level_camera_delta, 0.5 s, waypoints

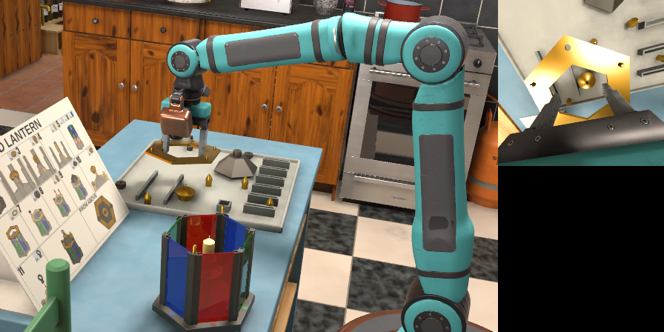R -107 603 1469, -1 100 -6, 98 0 -20, 78. Camera 731, 3 39 92, 100 -8 0

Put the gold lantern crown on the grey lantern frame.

R525465366501502500514
